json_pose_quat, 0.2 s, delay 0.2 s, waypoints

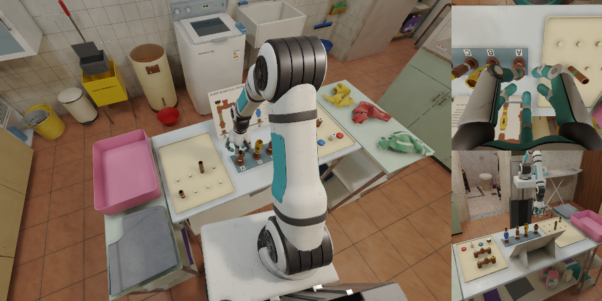R 536 -2 198, 0 -1 -100, 69 73 -1, 40, tips 0 -28 147, 27 -9 147, 17 23 146, -16 23 147, -27 -8 147. Base. Camera 13 172 978, 56 -12 -82, -20 -98 0
{"arm": {"position": [0.536, -0.002, 0.198], "rotation": [0.003, 0.370, 0.929, -0.005], "gripper": 0.040, "thumb": [0.000, -0.028, 0.147], "index": [0.027, -0.009, 0.147], "middle": [0.017, 0.023, 0.146], "ring": [-0.016, 0.023, 0.147], "little": [-0.027, -0.008, 0.147]}, "base": [0.000, 0.000, 0.000]}

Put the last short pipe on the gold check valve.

{"arm": {"position": [0.503, 0.094, 0.180], "rotation": [0.001, 0.370, 0.929, -0.002], "gripper": 0.041, "index": [0.027, -0.009, 0.146], "ring": [-0.016, 0.022, 0.147]}}
